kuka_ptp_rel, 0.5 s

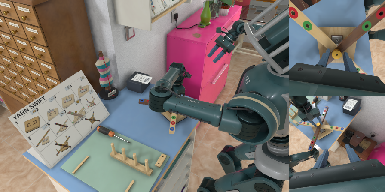R joints 63 85 -49 127 -75 64 -12, 401 -247 238, 38 52 -77, 81 -59 0, 55. L joints 93 20 -101 93 -88 80 -46, 454 38 87, 0 0 -100, -87 49 0, 42. Torso joints 359. Base. Camera -50 834 909, 52 -57 -64, -77 -64 -6

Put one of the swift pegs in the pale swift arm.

R: PTP_REL {A1 0.16, A2 -0.07, A3 0.13, A4 -0.06, A5 0.11, A6 0.24, A7 0.08}
L: PTP_REL {A1 1.65, A2 -0.04, A3 -1.04, A4 0.11, A5 1.71, A6 -0.71, A7 57.47}
SET_torso({t1 -1.3})
